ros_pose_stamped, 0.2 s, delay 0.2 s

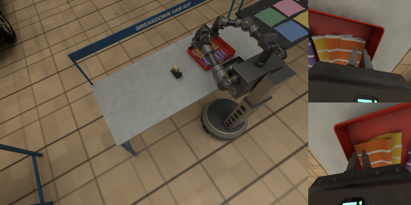R 704 -124 57, 14 1 -99, -99 -5 -14, 14. L 687 98 57, 14 0 -99, 99 4 14, 14. Base. Camera -349 995 1407, 44 -13 -89, -45 -89 -9
right_pose: {position: {x: 0.7042, y: -0.1238, z: 0.0572}, orientation: {x: -0.723, y: 0.687, z: -0.050, w: 0.053}}
right_gripper: {position: 0.0143}
left_pose: {position: {x: 0.6872, y: 0.0977, z: 0.0566}, orientation: {x: 0.691, y: 0.720, z: 0.051, w: 0.050}}
left_gripper: {position: 0.0143}
base: {forward: 0.0000, left: 0.0000, turn_left: 0.000}

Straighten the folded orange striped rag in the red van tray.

right_pose: {position: {x: 0.6784, y: -0.1238, z: 0.0652}, orientation: {x: -0.723, y: 0.687, z: -0.049, w: 0.052}}
left_pose: {position: {x: 0.6619, y: 0.0964, z: 0.0644}, orientation: {x: 0.691, y: 0.720, z: 0.050, w: 0.050}}
